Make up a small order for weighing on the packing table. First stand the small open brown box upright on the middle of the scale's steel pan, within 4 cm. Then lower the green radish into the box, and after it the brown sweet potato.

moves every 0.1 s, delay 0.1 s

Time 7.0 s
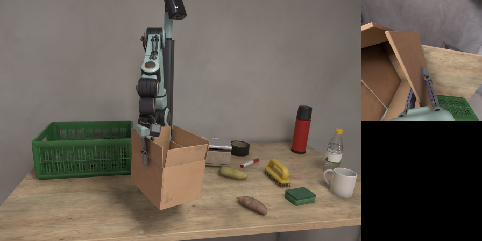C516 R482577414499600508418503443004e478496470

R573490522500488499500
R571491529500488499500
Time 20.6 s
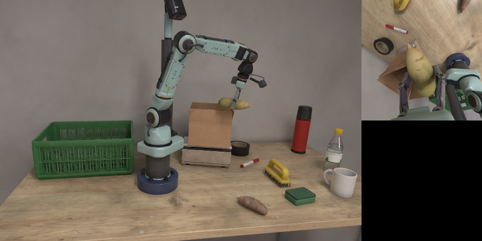C516 R556555514484597520467514407049e502498477

R472501564507493498500
R472519560507493498500e511504498
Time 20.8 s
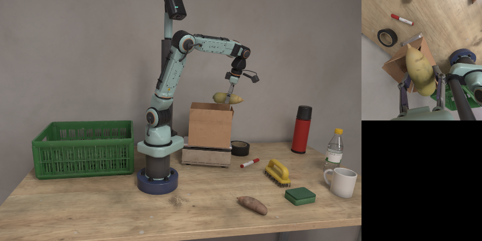C516 R551553525484596523471518406049e501498477

R475534553507494499500e518506499
R482551539505495500500
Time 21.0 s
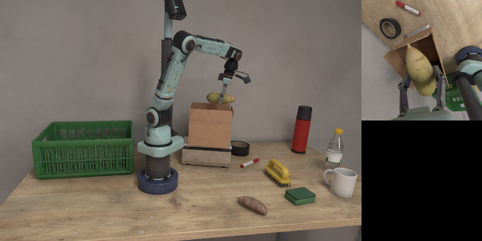C516 R545556535484595526475522406049e502498477

R489562526504497500500
R495567514
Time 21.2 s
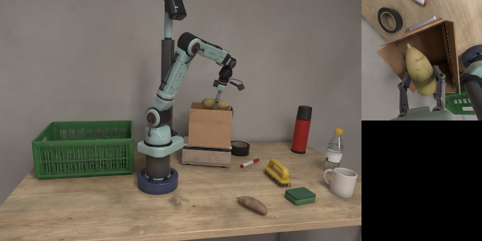C516 R542566542483594528478524406049e506499478

R499566507
R501560503
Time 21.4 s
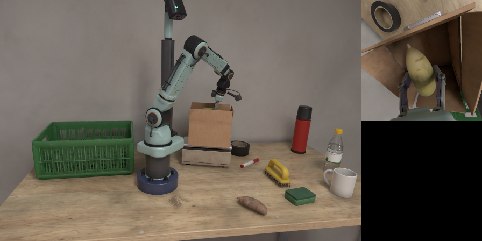C516 R541581544482594530479526406049e515503480

R502553501
R502543500
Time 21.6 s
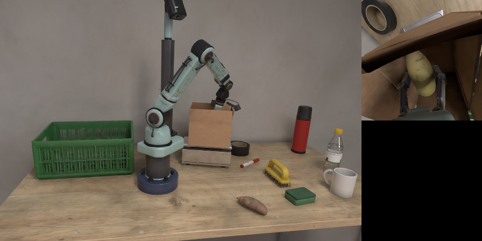C516 R541591545483594530479526406049e521507481

R502535500
R502526500
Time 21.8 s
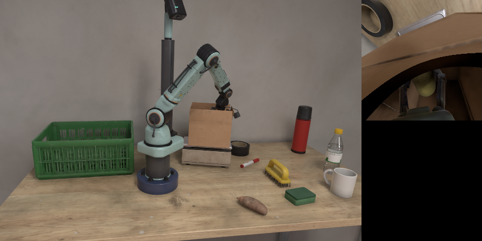C516 R541596545483594530479526406049e523508481

R501519500
R500510500
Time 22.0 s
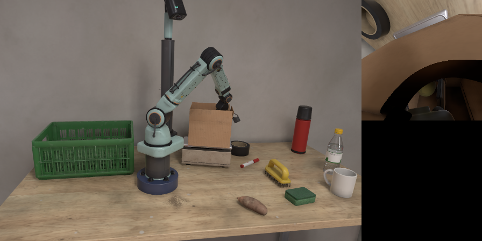C516 R541601545483594530479526406049e527511482

R500504499
hold
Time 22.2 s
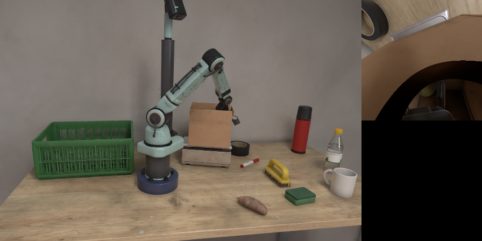C516 R542603545483594530479526406049e528512483

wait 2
R500500500500500500515
hold
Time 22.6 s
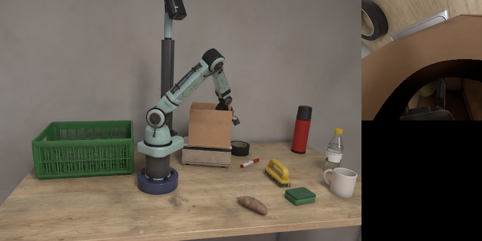C516 R541603545483594530479526406049e528512483

hold
hold
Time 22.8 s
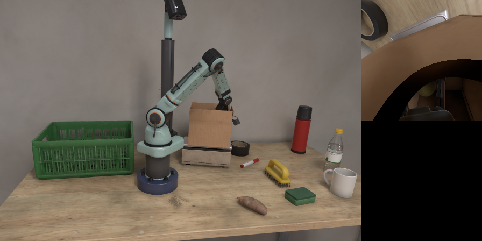C516 R541603545483594530479526406051e528512483

hold
hold
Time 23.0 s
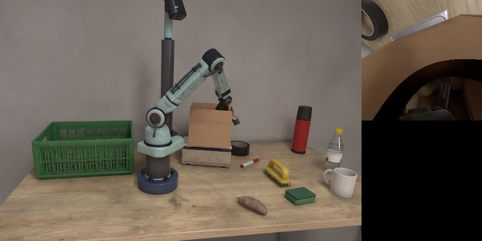C516 R541603545483594530479526406064e528512483

R500492501
R500479501
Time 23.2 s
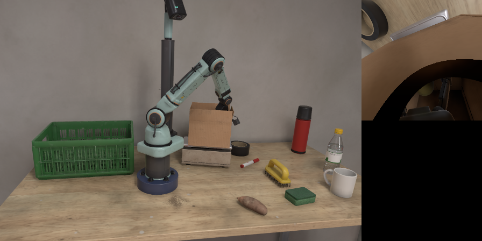C516 R541603545483594530479526406064e528512483

R500461500
R500446499
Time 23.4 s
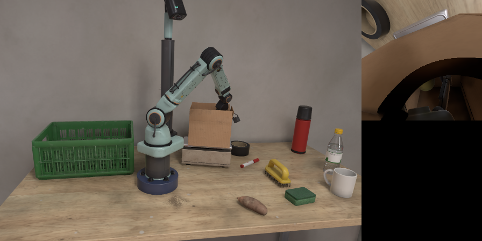C516 R542596545483594530479526406064e524509482

R501436499
R502430497500501500500e464480494
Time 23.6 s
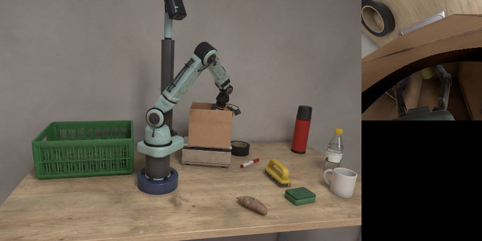C516 R542588545483594530479526406064e521507481

R506428493499502499500e465483494
R511429486498504497500
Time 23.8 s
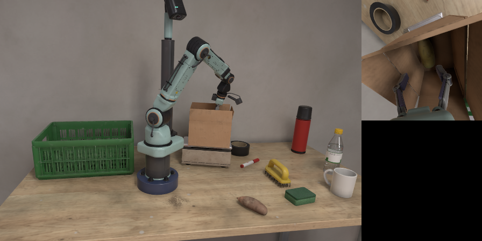C516 R542575544483594530478526406064e514503480

R519439475496507494500
R527456461494510491500
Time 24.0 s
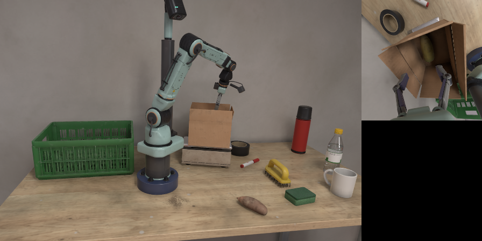C516 R545560540488595529476525406064e505499479

R533479450492513489500
R534501442490514489500
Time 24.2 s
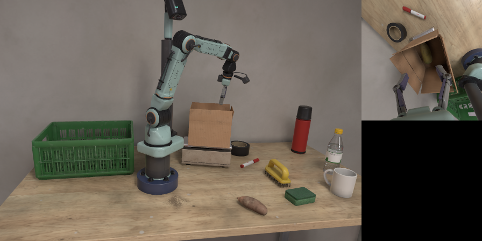C516 R551555532496597525470523407064e499497479

R530517439490514489503
R524527437489514489500
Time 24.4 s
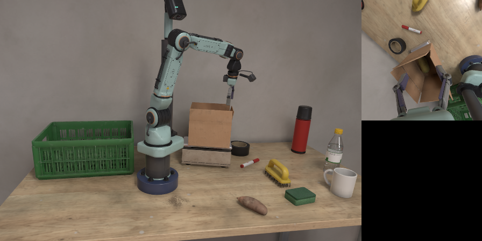C516 R558557522505598519463520409065e496496481

R518532437489514490506
R512535437488514490500
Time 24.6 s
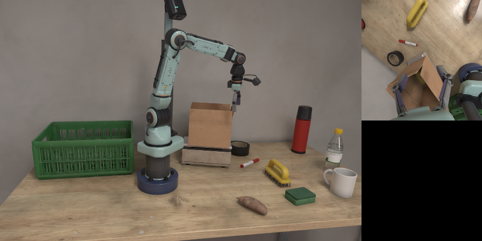C516 R561561513511598514459518411069e495495482

R505538437488513491504
R499540438488513492500
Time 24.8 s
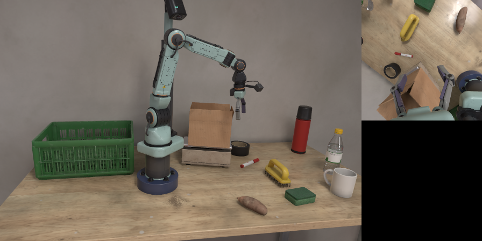C516 R564568502518598506452515414073e493495482

R493543440488513493500
R488545443488513494500
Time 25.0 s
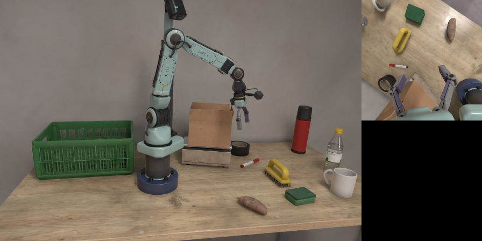C516 R564575491523597498446511417075e493495482

R484547447488512494500
R481550450488511495500
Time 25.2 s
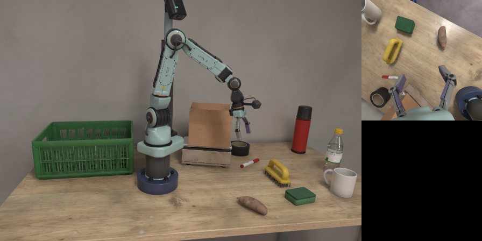C516 R562583481527596489440508421075e494495480

R482552455489510496500
R484553460491509497500
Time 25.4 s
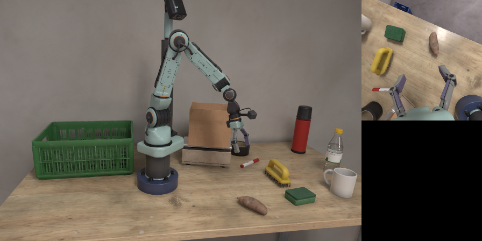C516 R559592471529594480434505425075e497496476

R489551468493507498500e540527460
R493548476495505499500e540532463
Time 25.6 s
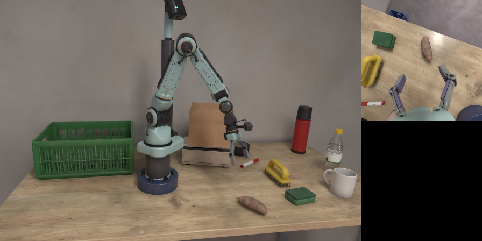C516 R557602464530592474430502428075e503500470

R499542485
R502536490
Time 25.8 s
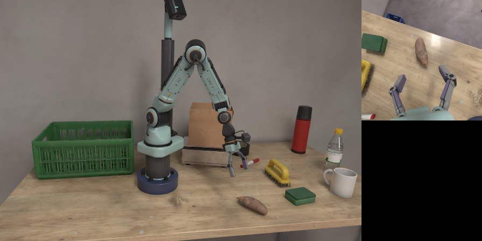C516 R556612460529591470428500430075e514508461

R504525494499500500500
R502514497
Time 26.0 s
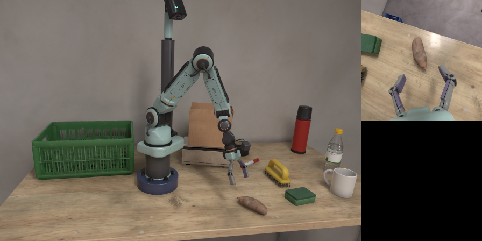C516 R556617458529591470428500430075e517511459

hold
hold
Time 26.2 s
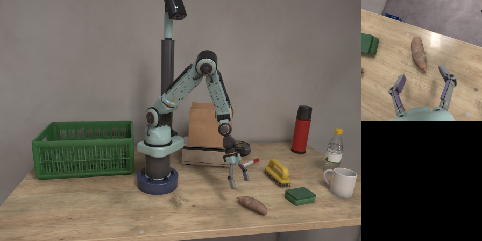C516 R557619458529591469428500430075e520514457

hold
R504512498498501498500
R508524495497502496500
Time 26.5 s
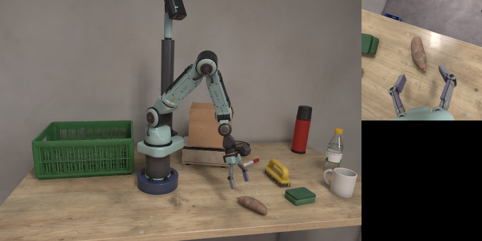C516 R557619458529590469428500430075e521515457

R511532492496502496500
R510531490
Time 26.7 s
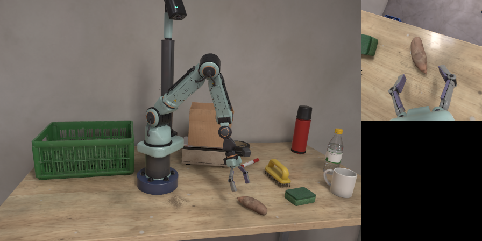C516 R558622457531589467428500431075e524518456

R509526491
R507520492
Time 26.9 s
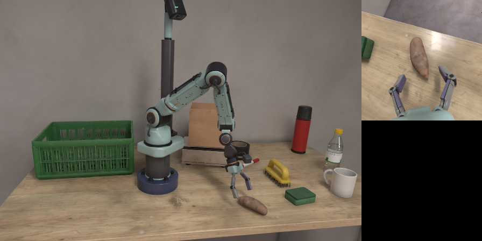C516 R560628456532588465427500432075e529524455

R504511496
hold
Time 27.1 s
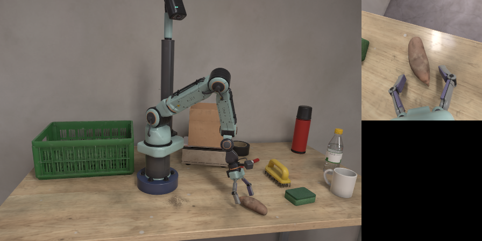C516 R562632454532588465427500432075e531528453

hold
R500500500500500500460
